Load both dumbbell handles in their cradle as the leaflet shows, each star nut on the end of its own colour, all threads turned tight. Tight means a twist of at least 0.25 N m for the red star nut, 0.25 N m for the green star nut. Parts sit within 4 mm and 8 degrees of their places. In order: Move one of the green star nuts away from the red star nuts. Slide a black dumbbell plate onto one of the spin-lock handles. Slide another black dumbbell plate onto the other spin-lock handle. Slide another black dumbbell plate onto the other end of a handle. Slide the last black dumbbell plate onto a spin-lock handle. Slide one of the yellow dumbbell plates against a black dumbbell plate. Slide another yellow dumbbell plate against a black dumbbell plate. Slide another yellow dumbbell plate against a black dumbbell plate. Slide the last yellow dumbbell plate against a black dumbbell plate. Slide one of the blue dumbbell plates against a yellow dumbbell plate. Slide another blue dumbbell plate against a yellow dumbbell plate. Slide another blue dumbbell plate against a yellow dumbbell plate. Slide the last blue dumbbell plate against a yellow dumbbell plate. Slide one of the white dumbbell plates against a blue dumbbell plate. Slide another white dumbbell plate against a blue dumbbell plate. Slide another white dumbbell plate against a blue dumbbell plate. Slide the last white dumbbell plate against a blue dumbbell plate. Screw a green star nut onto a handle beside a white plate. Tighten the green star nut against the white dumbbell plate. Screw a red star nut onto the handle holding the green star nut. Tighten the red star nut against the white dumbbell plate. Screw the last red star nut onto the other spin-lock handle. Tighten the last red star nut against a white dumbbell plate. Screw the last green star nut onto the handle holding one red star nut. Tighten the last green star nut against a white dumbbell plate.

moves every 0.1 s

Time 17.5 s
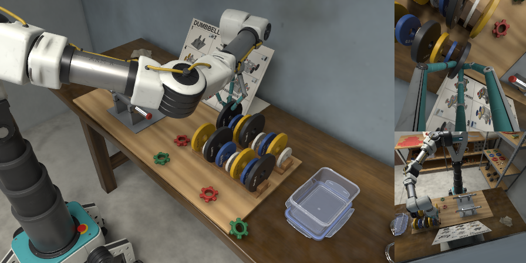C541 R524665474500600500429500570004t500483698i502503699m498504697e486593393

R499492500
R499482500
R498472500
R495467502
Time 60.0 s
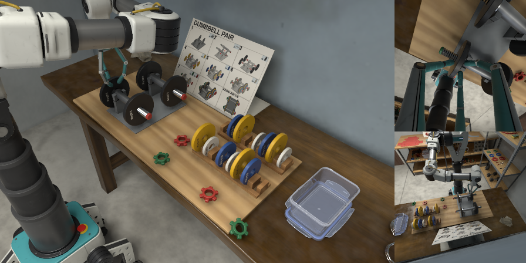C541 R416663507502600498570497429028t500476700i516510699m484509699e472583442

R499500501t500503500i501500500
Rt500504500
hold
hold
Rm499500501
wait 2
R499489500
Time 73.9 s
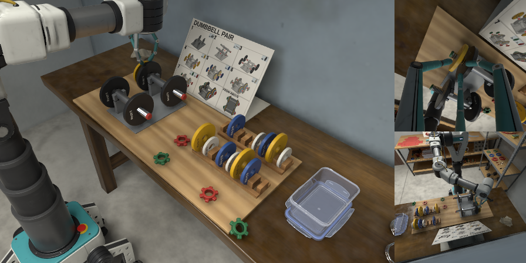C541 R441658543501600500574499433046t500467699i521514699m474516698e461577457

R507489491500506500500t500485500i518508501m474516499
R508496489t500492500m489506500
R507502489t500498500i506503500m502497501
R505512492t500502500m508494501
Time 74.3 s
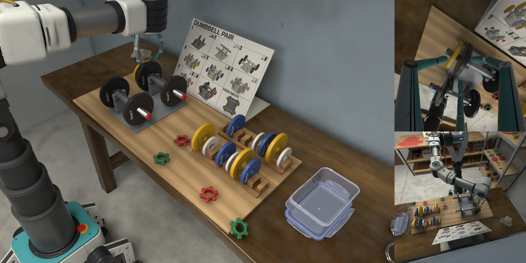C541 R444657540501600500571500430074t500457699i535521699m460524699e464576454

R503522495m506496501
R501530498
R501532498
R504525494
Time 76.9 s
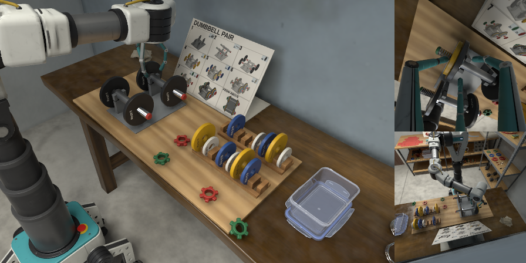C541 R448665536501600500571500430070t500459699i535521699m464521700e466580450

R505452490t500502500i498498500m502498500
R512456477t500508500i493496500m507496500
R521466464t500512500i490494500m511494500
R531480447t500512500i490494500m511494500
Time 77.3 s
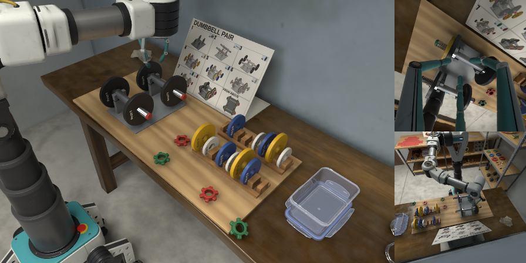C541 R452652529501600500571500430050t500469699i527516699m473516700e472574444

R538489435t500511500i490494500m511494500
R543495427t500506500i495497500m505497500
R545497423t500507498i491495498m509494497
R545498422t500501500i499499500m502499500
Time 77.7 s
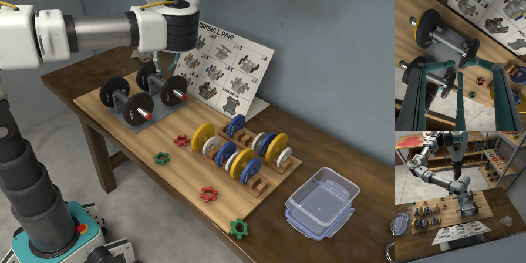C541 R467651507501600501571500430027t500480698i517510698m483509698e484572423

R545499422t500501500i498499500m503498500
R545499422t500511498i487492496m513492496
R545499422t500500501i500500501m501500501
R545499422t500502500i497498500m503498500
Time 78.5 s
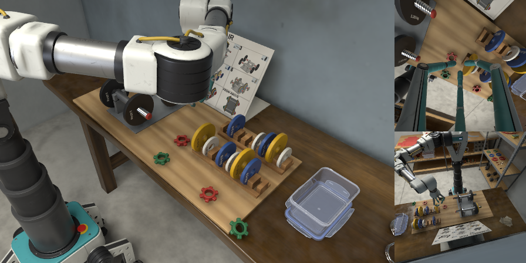C541 R497651459500600501571500430024t500481700i516509699m484509700e490570373

R528518451
R518526468
R510528482
R503522492
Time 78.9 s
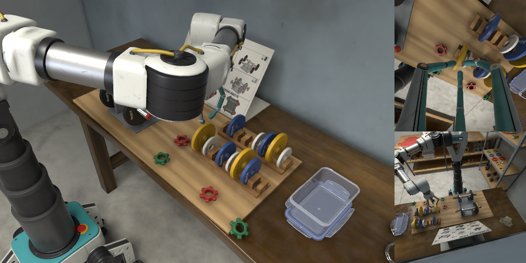C541 R503659449500600500571500430025t500481700i517510700m484509700e487571363

hold
R499504499
hold
hold
hold
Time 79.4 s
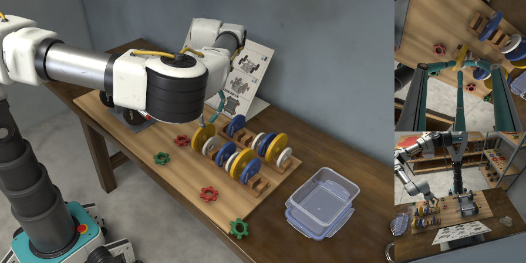C541 R503661448500600500571500430025t500481700i517510700m484509700e487572362

R499507500
R499515500t500503500i498499500m503498500
R499523500500500501500t500506500i496497500m505497500
R500524500t500506500i496497500m505497500
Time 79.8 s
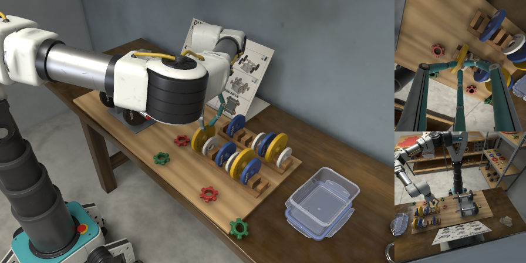C541 R503666448500600500571500430017t500485700i514508700m488507700e487573363

R499518500t500501500i496498500m505497500
Rt500506498i494497498m506495498
Rt500517493i483489492m517488491
Rt500527488i474483486m527482484
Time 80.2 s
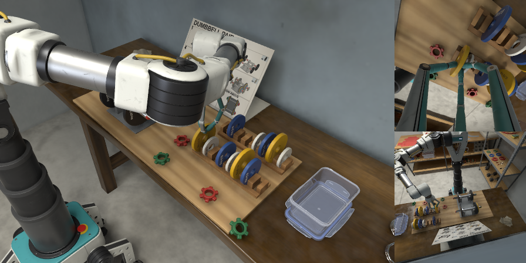C541 R503670448499600500571500430007t500487699i505506697m495506698e487575364

Rt500529487i476481486m527480484
Rt500529488i482481489m520479488
Rt500526489i484480490m519478487
Ri485479490m518477487
hold
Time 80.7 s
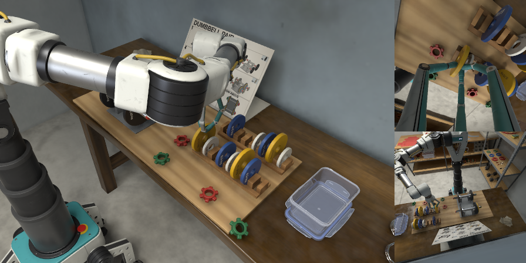C541 R504670448499600500571500430003t500486698i502505696m498505697e487575364

hold
R499496500t500528489i487480491m516477488
R499492500
R499481500
R499467500t500529488i489479491m515477488
R498448501
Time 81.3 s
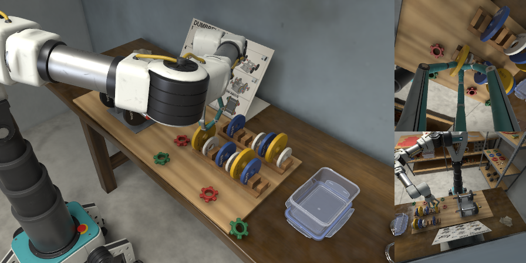C541 R504667448499600500571500430003t500486699i502504696m498504697e487574363

R497435502i490479492m513476489
R492428505e501476497
R486424510i491479492m512476489
R475431518
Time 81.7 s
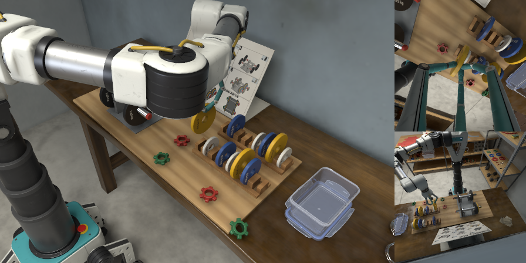C541 R502647449500600500571500430003t500485699i502504696m498504697e487568362

R464441527t500530487i493479492m511476489
R454459535
R447473541i494479492m510475489
R443485544500500500500t500531487i495478493m509476490
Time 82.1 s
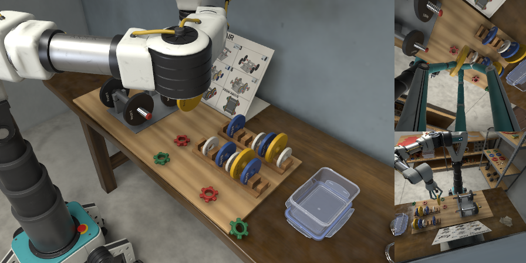C541 R490632459500600500571500430003t500485699i503503696m498503697e490563370

R441491546
R440495546
R440496546e502499554
R440497546e499498557
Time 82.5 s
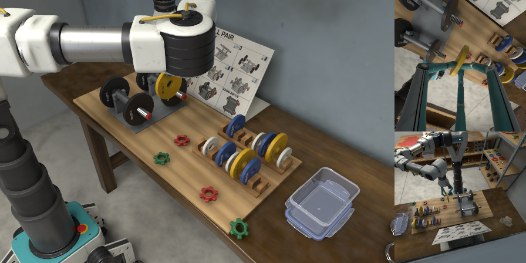C541 R472631473500600500571500430003t500484699i503503696m498503697e491563387

R440496546e496498559
R440497546e494500558
R440497545e490500560
R440497545e487500560
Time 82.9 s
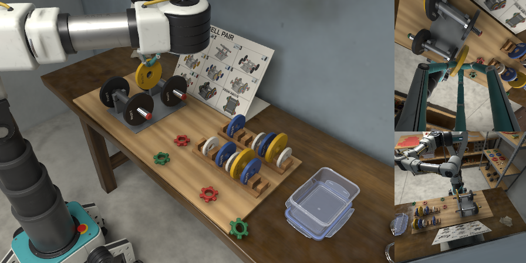C541 R454631488500600500571500430003t500484699i503503696m498503697e489563407

R440496545e482499563
R440497546e479500562
R440496546e476500560
R440496546e471500561
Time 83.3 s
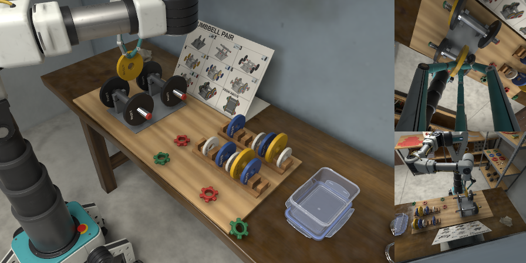C541 R435631502500600499571500430003t500484699i503503696m498503697e482563428

R440496546e467499560
R440498546e465499556
R441500545
R443508544t500532486
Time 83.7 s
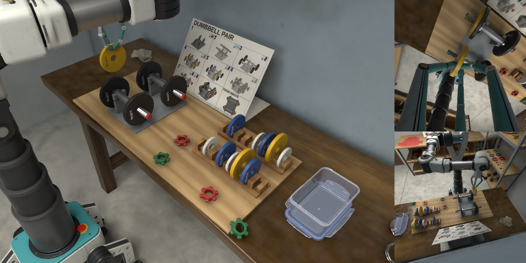C541 R417631516500600499571500430003t500484699i503503696m498503697e471562447

R445518541
R453534535
R463547527
R476559517
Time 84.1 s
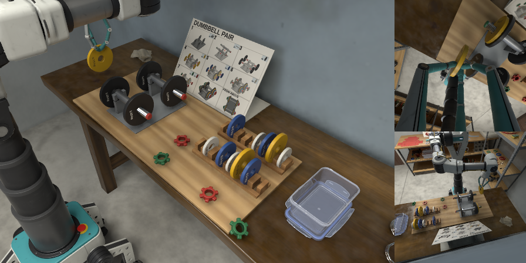C541 R401641528500600499571499430003t500484699i503503696m498503697e458567460

R486562509
R494556504
R497544501
R498527500t500533486i495479494m509477491
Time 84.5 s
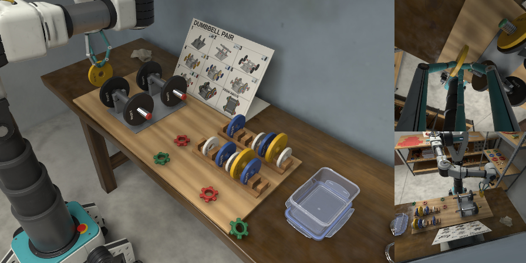C541 R398660531500600500571500430003t500484699i503503696m498503697e454577462

hold
hold
hold
hold
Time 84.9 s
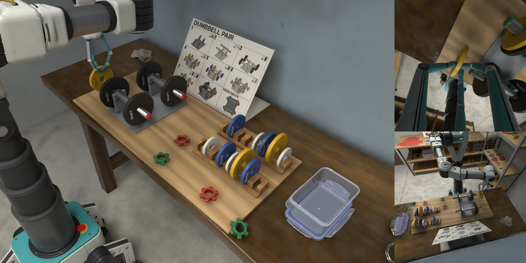C541 R398664531500600500571500430003t500484699i503503697m498503697e454579462

R502498492500501500500
R506498484500502500500
R509499476500503500500
R511499473
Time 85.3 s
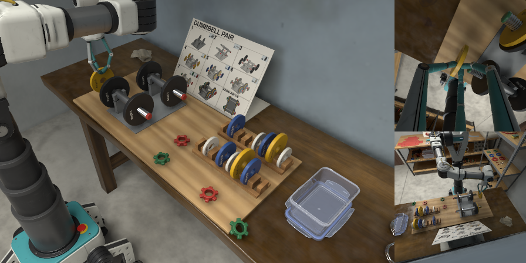C541 R400664527500600500570500429003t500484699i503503697m498503697e457579460

R511499476500502500500
R511499480
R509498485
R509497487
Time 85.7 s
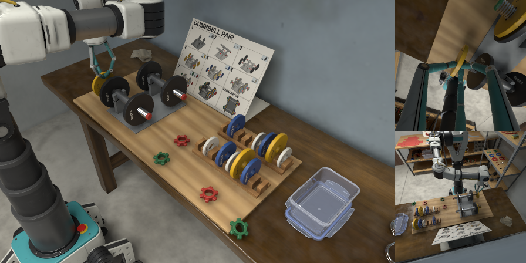C541 R404665521500600500569500427003t500484699i503503697m498503697e462579454

R511497487
R514497485
R515497483t500534485i495479493m508477491
R515499483t500526490i493490496m510489494
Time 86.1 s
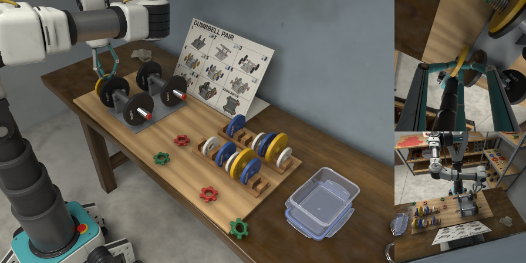C541 R408665516500600500569500427003t500484699i503503697m498503697e466579450

R510498488t500509497i499495499m502494498
R505497493t500499500i501500500m499500500
R501490497t500498500
R500482499t500501500
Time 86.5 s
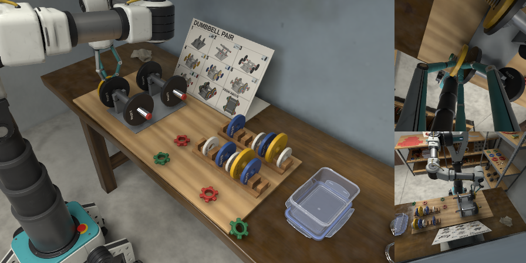C541 R411664513500600500569500427007t500481699i505503697m496504698e469578447

R501476498500499499500t500501500i500501500
R502476497500497499500t500498500i502502500m497502500
R504482494t500491499i512507501m486507501
R506489492t500485499i518510501m481510501
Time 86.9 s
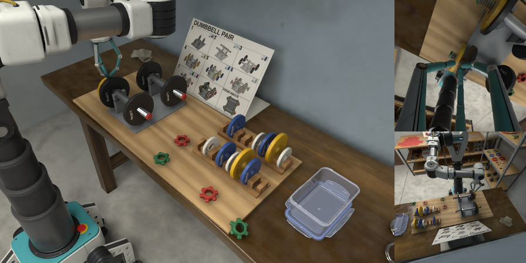C541 R412657513500600500570500429017t500477699i509506698m491507698e470575446

R508496490500499500500t500483500i520511501m479511501
R508503490t500484501i518510501m482510501
R506513492i512507501m488507501
R503523495t500497500m493503500
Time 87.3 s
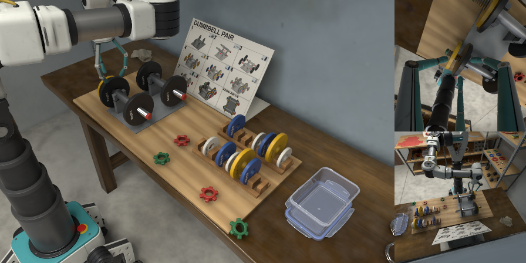C541 R415658510500600501571500429067t500457700i533520699m467520700e473575443

R501530498t500502500i503501500
R501531498
R504525494
R509515489
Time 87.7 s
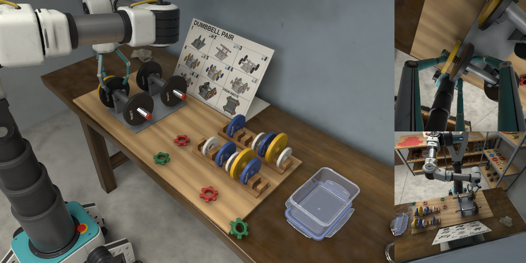C541 R415667509500600500571500430072t500456700i536521699m464520699e472580442

R513507486t500504499
R514503485
R506501492t500505499
R497500501t500504500
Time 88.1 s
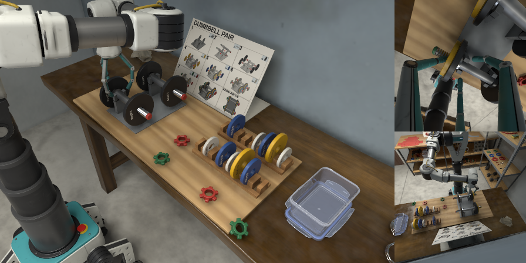C541 R419669505500600501571501429072t500455699i536521699m464520699e475580438

R494499504
R494499504t500506500
hold
hold
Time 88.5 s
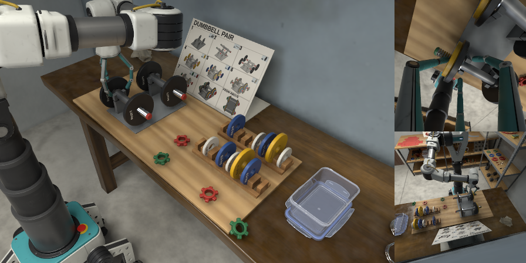C541 R418669506500600500571500429068t500461699i536521699m464520699e474580439

Rt500501500
R499499500
R499497500t500499500
R499489500
R500477499t500499500
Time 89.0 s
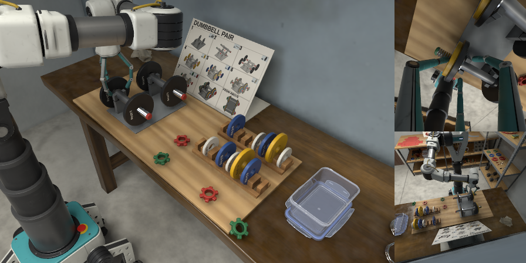C541 R418667506500600500571500430069t500460699i536521699m464520699e474580439

R503462498500502500500t500498500
R508453495500506500500t500503500i498499500m502499500
R521456489500514500500t500509500i493496500m507496500
R534466482500523500500t500499500i490494500m510494500
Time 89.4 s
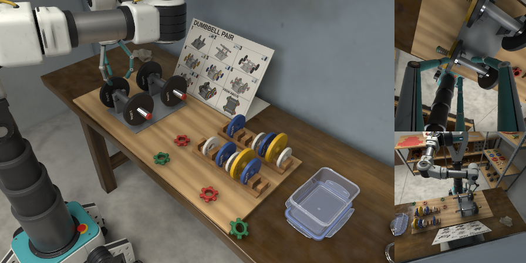C541 R422655504500600501565500424059t500465699i532518699m468518699e477574437

R552479474499534500500t500495500i490494500m510494500
R565489467499542500500i490494500m510494500
R574495463499547500500t500501500i494497500m506497500
R577497460500550500500t500510499i493496498m507496498e522495430
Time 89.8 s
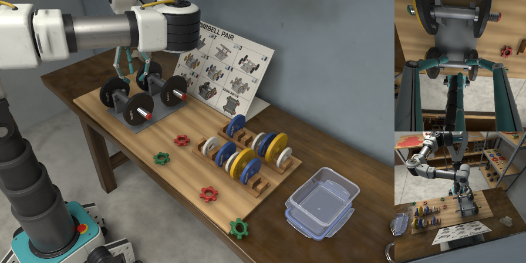C541 R442651495500600500526500403045t500460699i521512699m479512699e485571420

R578499460500551500500t500502500i498499500m502499500
R578499460500551500500t500504500i497498500m503498500
R579499460500551500500t500507500m502499501
R579499460499551500500t500512500
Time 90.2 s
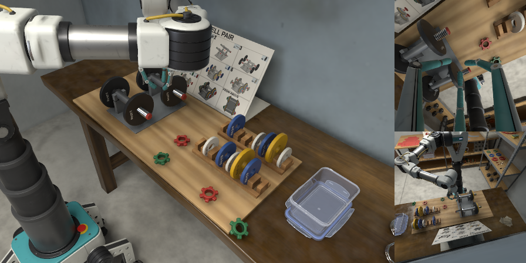C541 R468651483499600501470500405033t500470699i517509699m483509699e490570399

R579498460499551499500t500511500
R579498460499551499500t500503500i495497499m505497499
R579498460500551499500t500511496i482490494m518490493e498497456
R579499460500551499500t500504500i501501500m499501500e497497462
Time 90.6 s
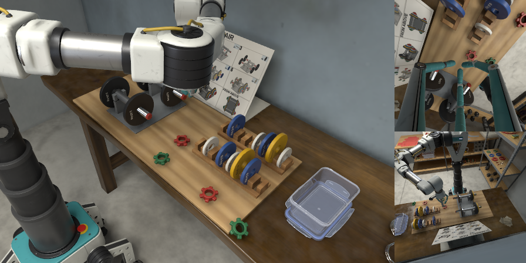C541 R493651470500600500424500435007t500482697i506503696m494503696e491570383

R579499459500551499500t500506499i497498499m503499499e497495468
R579499459500551499500t500498503i510506504m490506504
R579499459499551499500t500498501
R580498460500551499500
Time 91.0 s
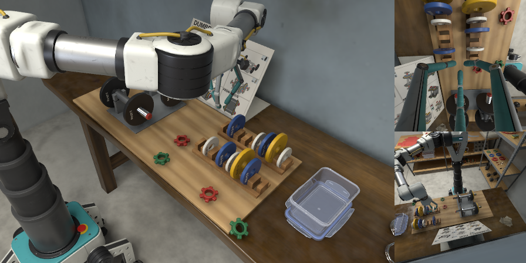C541 R519651458500600500401500485023t500481699i516509700m485509700e490569374

R579498460500551500500i502501500
R579498460500551499500
R577499460500550499500
R573501463499548499500
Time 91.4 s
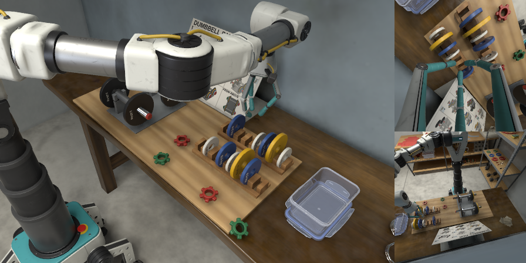C541 R544651446499600500408499539025t500481699i517509699m484509700e490569374

R561509468499541499500
R547518475500532499500
R530526484500521498500
R517528490500512498500
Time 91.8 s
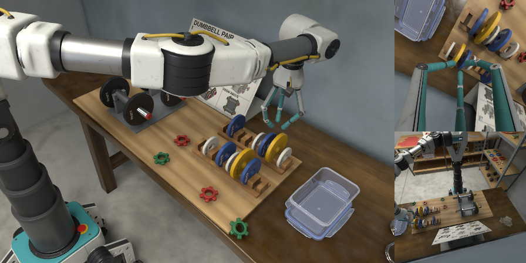C541 R560657438499600500427499568025t500481699i517509699m484509700e490572381

R507521496
hold
hold
hold
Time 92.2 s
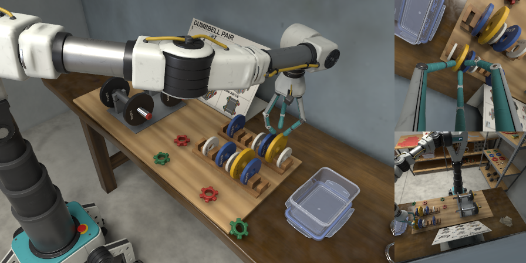C541 R561661438500600500429500570025t500481699i517509699m484509700e490574383

hold
R497507500
R496515500t500502500i498499500m503498500
R496522501t500504500i496498500m505497500
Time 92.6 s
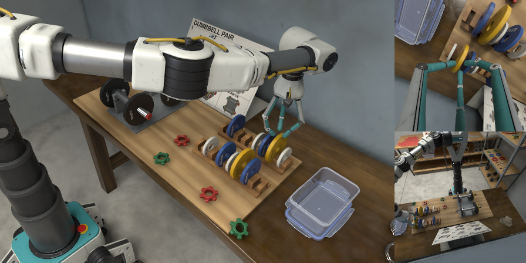C541 R561664438500600500429500570022t500482699i516509699m486508700e490575383

R497523501i496498500
R497517501t500504500i496498500m505497500
R497509500t500499500i496498500m500499500
Ri496497500m499500500
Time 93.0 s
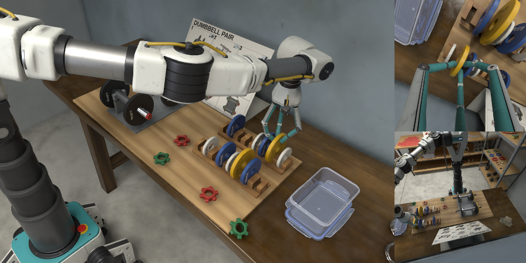C541 R561670438500600500429500570015t500483699i510507699m490507700e490578385

Ri496497500
Ri496497500
Ri495497500
Ri495496499
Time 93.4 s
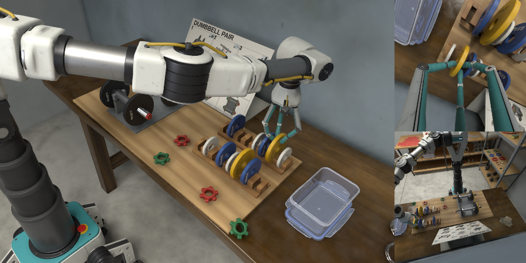C541 R561670438500600500429500570013t500482699i507505700m488507700e490578385

Ri498498499m501499499
Rt500510497i488491494m514492495
Rt500520493i476485487m525485488
Rt500527489i468480481m531482483
